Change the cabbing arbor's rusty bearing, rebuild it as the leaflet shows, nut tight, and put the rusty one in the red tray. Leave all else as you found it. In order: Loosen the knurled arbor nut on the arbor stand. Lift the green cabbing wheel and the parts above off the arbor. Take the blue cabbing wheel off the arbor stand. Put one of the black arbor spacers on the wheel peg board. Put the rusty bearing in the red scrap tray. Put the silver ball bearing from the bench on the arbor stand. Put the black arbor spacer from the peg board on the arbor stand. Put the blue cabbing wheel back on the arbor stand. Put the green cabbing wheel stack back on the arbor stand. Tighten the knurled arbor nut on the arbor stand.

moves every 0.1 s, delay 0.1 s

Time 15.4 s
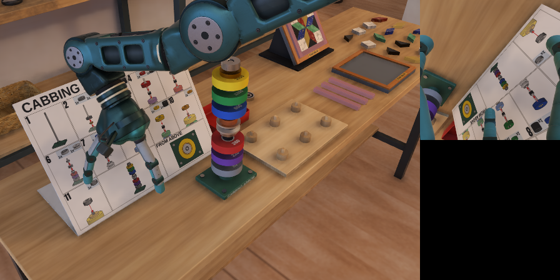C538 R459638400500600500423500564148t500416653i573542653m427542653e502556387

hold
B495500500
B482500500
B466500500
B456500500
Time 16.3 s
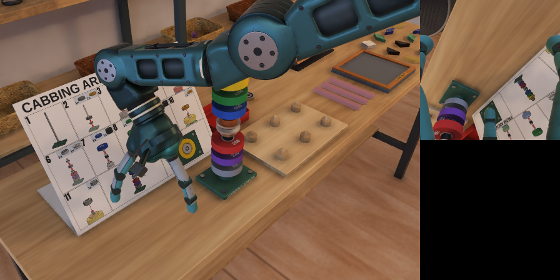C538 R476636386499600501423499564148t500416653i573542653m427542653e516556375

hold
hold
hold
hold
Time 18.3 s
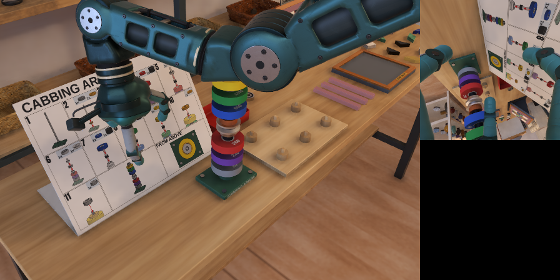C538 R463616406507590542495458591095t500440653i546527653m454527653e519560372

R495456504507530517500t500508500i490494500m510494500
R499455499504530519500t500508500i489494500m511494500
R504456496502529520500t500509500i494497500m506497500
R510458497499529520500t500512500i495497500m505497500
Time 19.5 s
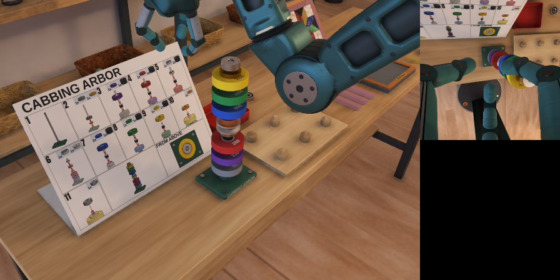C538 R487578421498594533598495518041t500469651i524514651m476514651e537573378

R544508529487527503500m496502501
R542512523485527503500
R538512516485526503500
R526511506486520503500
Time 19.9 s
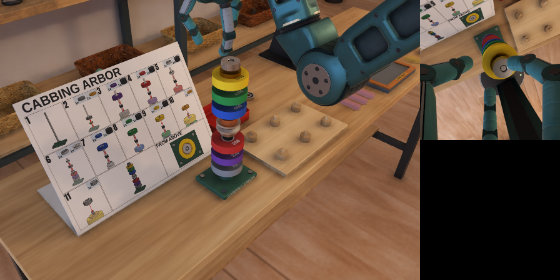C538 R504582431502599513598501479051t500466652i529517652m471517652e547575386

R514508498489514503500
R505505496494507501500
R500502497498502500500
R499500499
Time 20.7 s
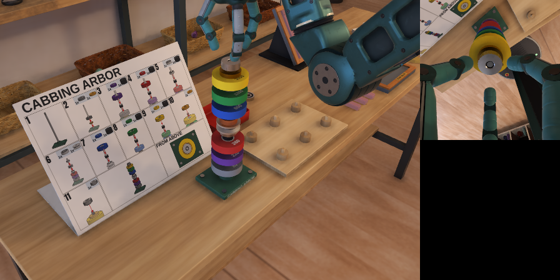C538 R510585431500600500592500462050t500467652i529517652m471517652e552576387

R500515500500513500500t500505499i494496498m507496498
R500515500500512500500t500499501i501501501m498501501
R500513500501510500500
R501511500501509499500t500497501
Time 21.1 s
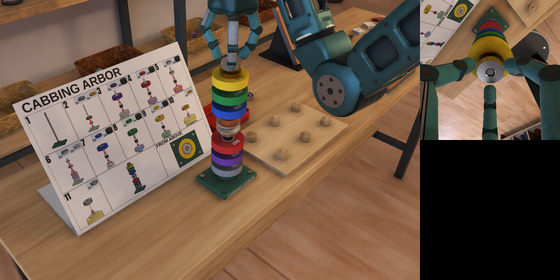C538 R510591431500600500585500447043t500470652i526515652m475515652e553579384

R500506500
R500502500500502500500
hold
hold
R500500499
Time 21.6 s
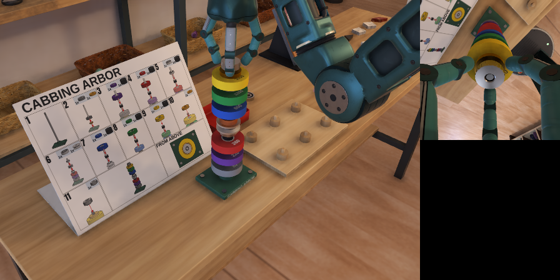C538 R510593431500600500581500442048t500468653i528516652m472516653e554580381

R501500498
hold
hold
hold
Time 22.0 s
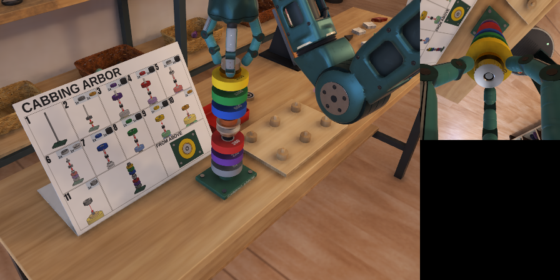C538 R510593430500600500581500442048t500468653i528516652m472516653e554580381

Rt500503500i498499500m503498500
Rt500509500i493496500m505497500
Rt500505500i496497500
Rt500506500i496497500m505497500
Rt500500499i496498500m505497500
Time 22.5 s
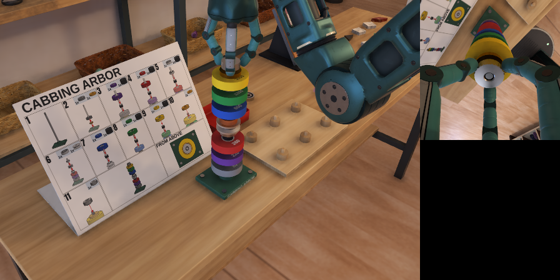C538 R510593430500600500581500442037t500473653i523513653m477514653e554580381

Rt500508497i491495496m509495496
Rt500518492i479488489m520489489
R500500500t500527487i470483480m529483480
R500500500500498500500t500527486i470482480m529483480
R500499500500485500500
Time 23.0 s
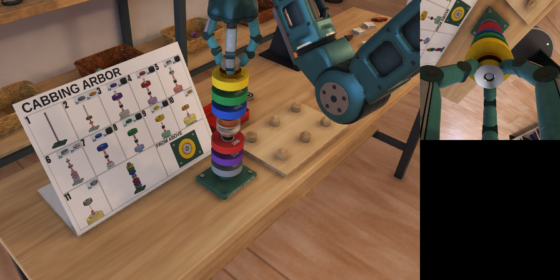C538 R510593430500600500581500442031t500475652i520512652m480511652e554580381

R500499500500472500500
R500499500500464500500
R501499500499462500500
R501499500499461500500
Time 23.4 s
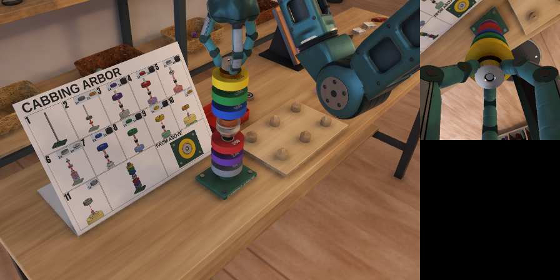C538 R510593430500600501595500470030t500476652i520512652m480511651e555579384

R500499499500464500500
R500499499500476500500
hold
hold
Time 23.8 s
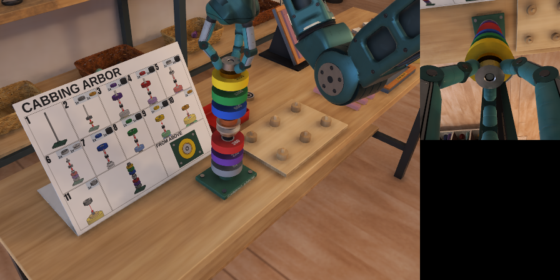C538 R510593430500600501599500517030t500476652i520512652m480511651e555576389

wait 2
Rt500519491i477486486m522487487
Rt500507498i491495497m508495497
Rt500499500i501500500m499500500
Rt500499500
Rt500499499i501501499m499501499
Rt500498499i501501499m499501499
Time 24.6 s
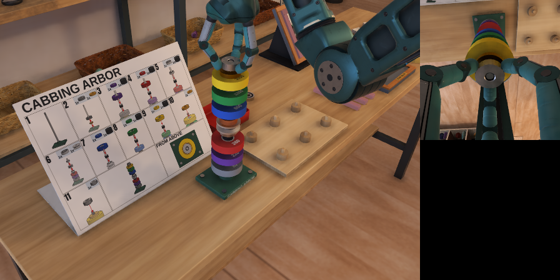C538 R510593430500600500598500518035t500474652i523513652m479512652e554576389

Rt500494500i504503500m494503500
Rt500490501i509505501m491505501
Rt500493501
Ri505503500
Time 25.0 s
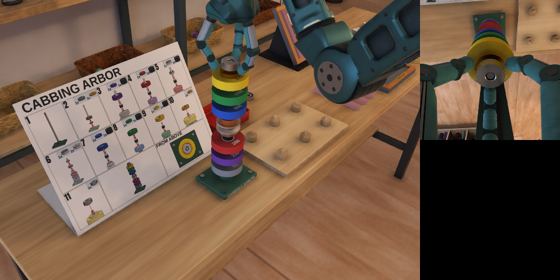C538 R510593430500600500598500518050t500466652i529517652m472516652e554576389

Rt500499500i501501500
Rm499501500
R500500501500501500500
R497500502500506500500
R493499503500512500500
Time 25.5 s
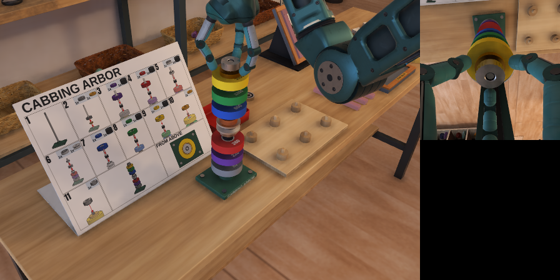C538 R510593430500600500599500517055t500464652i531518653m469518652e554576389

R490499503500515500500
R490499504500516501500
R490499504500516501500
R490499504500516500500
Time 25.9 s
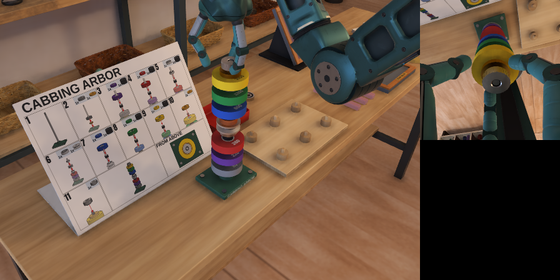C538 R506593432500600500600500496056t500464652i531518653m469518652e553576388

R490499504500516500500
R490499504500516500500
R491500504501515500500
R492500503501514500500
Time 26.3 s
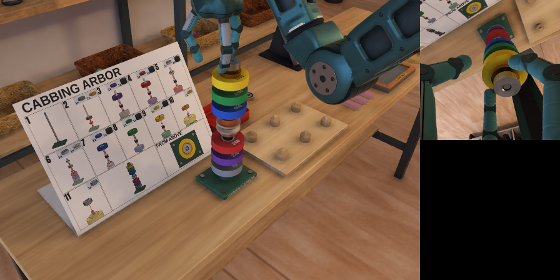C538 R502593434500600499596500473056t500464652i531518653m469518652e551575388

R495500502500509500500
hold
hold
hold
Rt500505500i495497500m505497500
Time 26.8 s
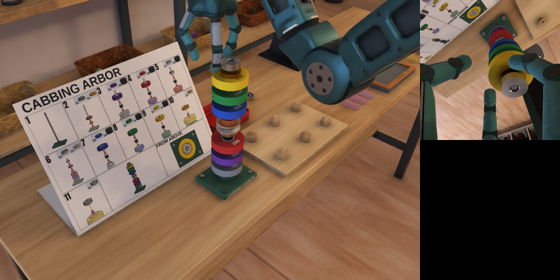C538 R500593434500600499593500463056t500464652i531518653m469518652e549575387

Rt500511500i490494500m509495500
Rt500512500i489494500m510494500
Rt500512500i489494500m510494500
Rt500511500i490494500m510494500
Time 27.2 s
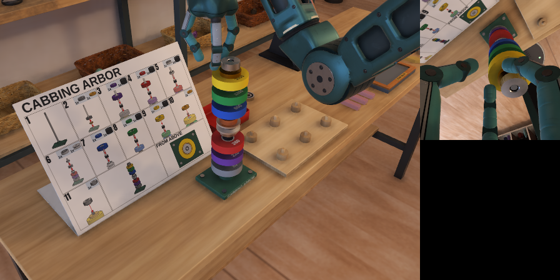C538 R500593434500600500593500463034t500475652i522513653m477513652e549575387

Rt500504499i495497498m505497498
Rt500512494i484491491m515491492
Rt500502500i498499500m503498500
Rt500506498i493496497m507496497
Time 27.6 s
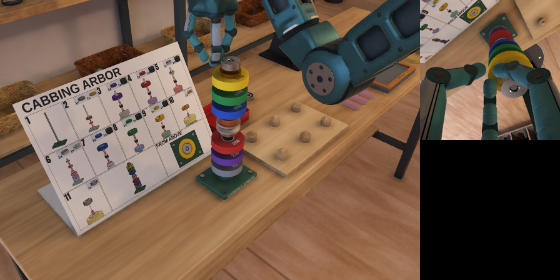C538 R500593434500600499593500463006t500488649i509505648m490506649e549575387

Rt500512494i485492491m514492491
Rt500499501i501501501m499501501
Rt500503498i494497497m506497497
R500499488t500494504i507504505m494504505
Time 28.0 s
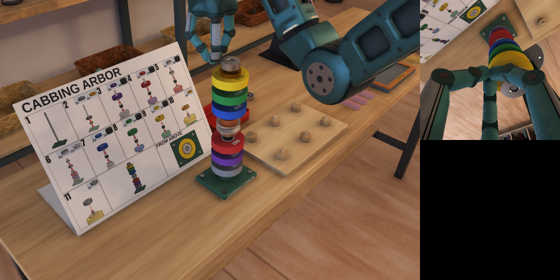C538 R500593434500600500593500463001t500490650i507504649m492504649e549575387

R500499467501500500500i506504504
R511500461t500495503
R533501475
R549501496i506503502
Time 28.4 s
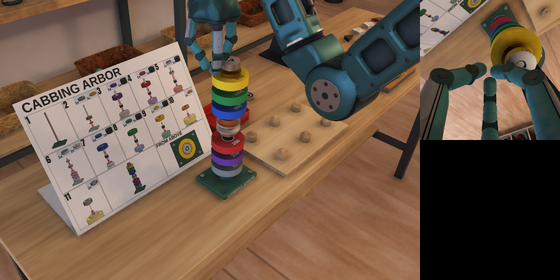C538 R502592424500600501593501464009t500485653i508504650m487507653e550579381

R555501512i509505504
R537502525i510506505
R509501540i503501501
R480501545t500497501i499500500
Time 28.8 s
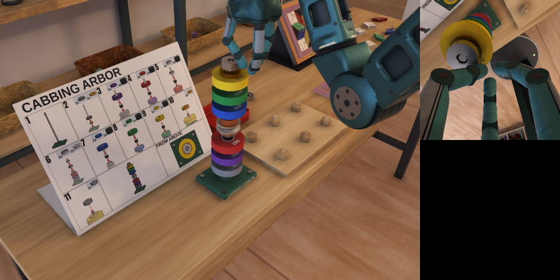C538 R520592427499600501593501464013t500489651i515509653m487507653e560582381

R464501543t500494502i498499499
R461501520
R463499486t500499501
R472500459t500501500
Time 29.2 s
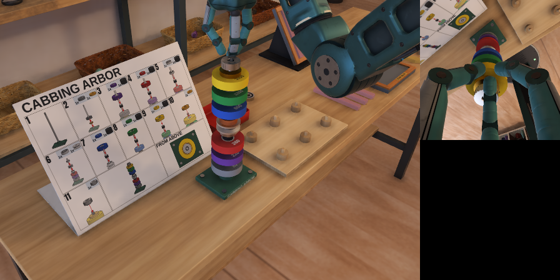C538 R508592441500600500593500463011t500484653i514508653m492505650e553575390

R481501446t500501500m492505504
R501502455m489506505
R530503473m496502501
R550501495m500500499
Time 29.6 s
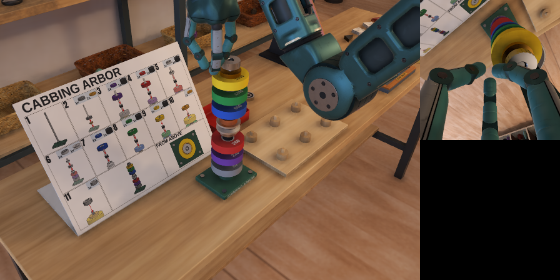C538 R502592424500600501593500464012t500485653i509505650m486508653e550578381

R556501510i507504504
R537502525i509505505m501499500
R508501541i503502501
R479501545i501500500
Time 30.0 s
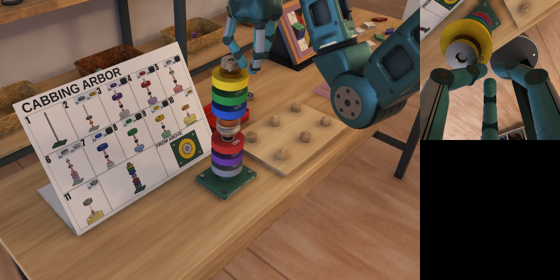C538 R520591427499600501593501464013t500488651i514508653m486508653e559582381

R464501543t500494503
R461500520
R462499486t500499500
R470501458
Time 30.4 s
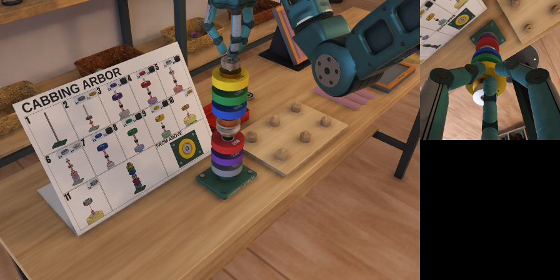C538 R508591441500600500593500463011t500484653i514508653m491505650e553574391

R479502446m492505504
R500502455m489506505
R531502474i497498499m496502501
R551500496m500500499
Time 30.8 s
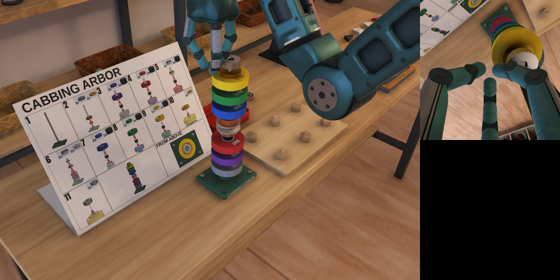C538 R502591424500600501593500464012t500484653i510506651m486508653e550578382

R556501511i506504503m501499499
R536502525i507504504
R506501540i503502501
R478501544i501500500
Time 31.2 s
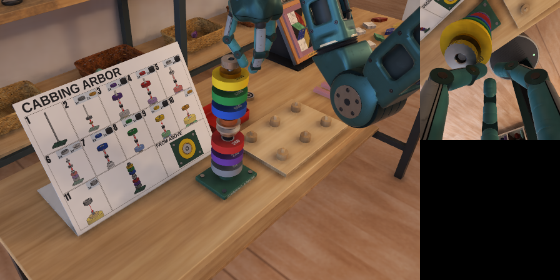C538 R520591428499600501593501464012t500488651i513508653m486508652e559582381

R464501543
R462500521t500494503
R462498487t500499501
R470501458m498501502
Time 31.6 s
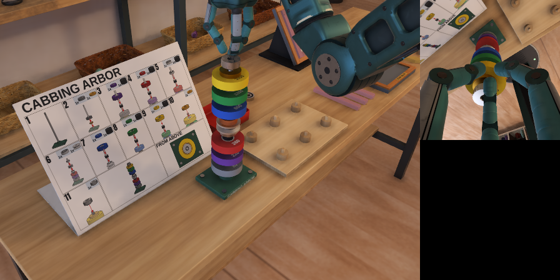C538 R508591441500600500593500464012t500484653i513508653m491505650e553574391

R478502445t500501499m493504504
R500502455m490506506
R531502474m496502502
R551501497m499500500
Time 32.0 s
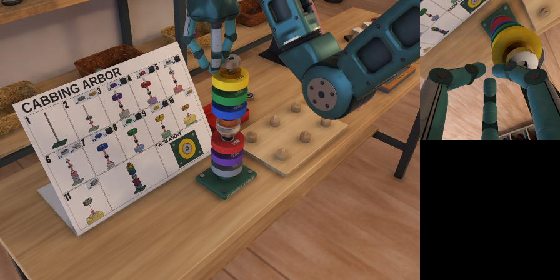C538 R502591424500600501593500464012t500485652i510505650m486508653e550578382

R555501512
R536502525i508504504
R506501540i502501501m501500500
R478501544
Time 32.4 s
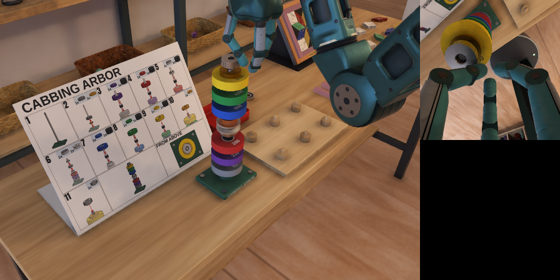C538 R520591428499600501593501464013t500487651i514508653m486508653e559582381

R463500542t500494503
R462500520
R463498486t500499501
R471501458
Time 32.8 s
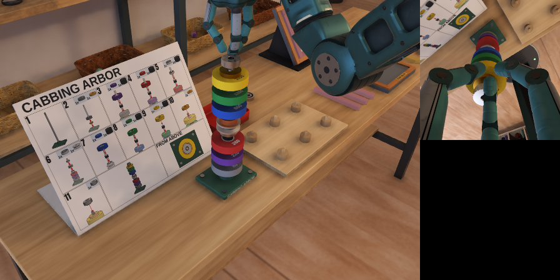C538 R508590441500600500593500463011t500484653i514508653m491505651e553574391

R478502446t500501500m492505504
R499502455m488507506
R531502473m496502502
R551501496m500500499
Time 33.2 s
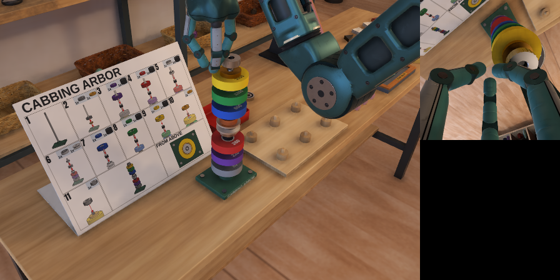C538 R502591424500600501593500464012t500485653i509505650m486508653e550578382

R556501512i508504504m501499499
R536502525i508505504
R505501538t500498500i502501501
R477501542
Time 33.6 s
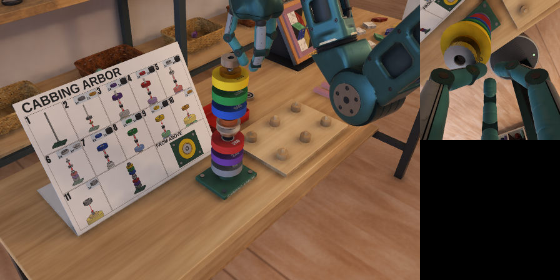C538 R520590428499600501593501464013t500487652i514508653m486508652e559582382

R463500540t500495502
R461500520
R460499489t500499500
R470501474
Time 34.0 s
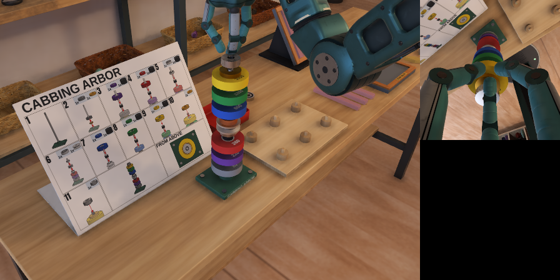C538 R507591441500600500593500463013t500484653i514508653m489506651e553574391

R482501480t500501500
R493499493
hold
hold
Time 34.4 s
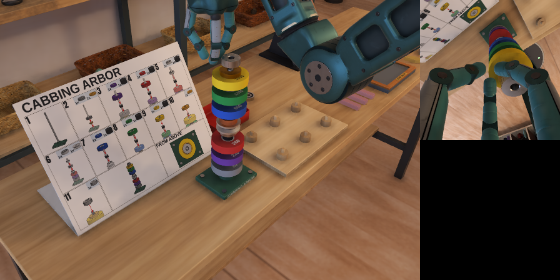C538 R500591434500600500593500463014t500485653i514508653m487508652e549575387

hold
hold
R499493499t500494500i504502500m495503500
R501487499t500489500i509505500m491505500
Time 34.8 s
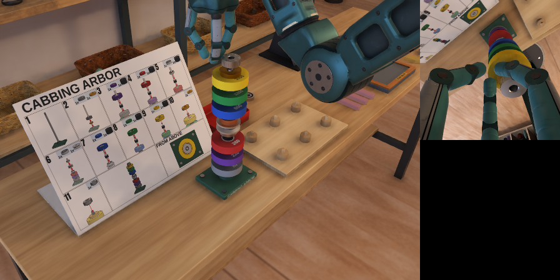C538 R501591434500600500593500463014t500485653i514508653m487508652e549575387

R506486498t500485500i513508500m487508500
R512490496t500483500i516509500m485509500
R515494495t500483500i516509500m484509500
R516498494t500483500i516509500m484509500
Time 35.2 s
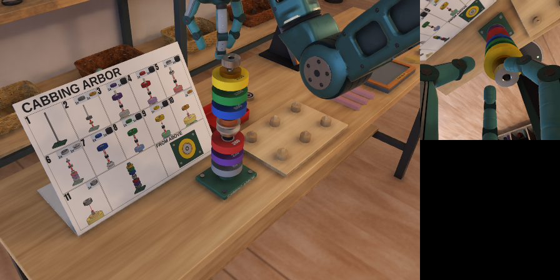C538 R504585433500600501593500463050t500466653i528516653m472516652e548574389

R516500493t500483500i516509500m484509500
R515500494
R510500496m493504500
hold
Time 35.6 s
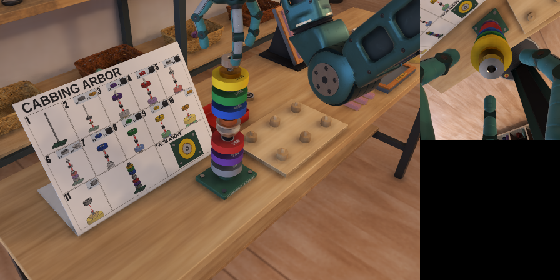C538 R510585431500600501593500463088t500447653i545526653m455526652e552576387

hold
hold
Rt500499500
hold
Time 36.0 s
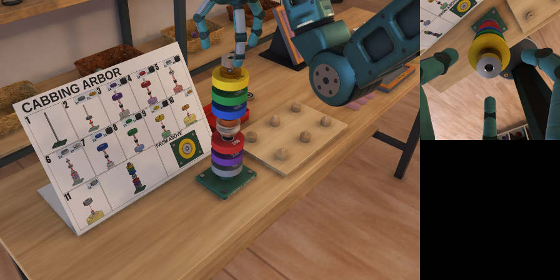C538 R510585431500600500593500463091t500446653i546527653m453527652e552576387

hold
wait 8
R500502500
R500510500
R500521500
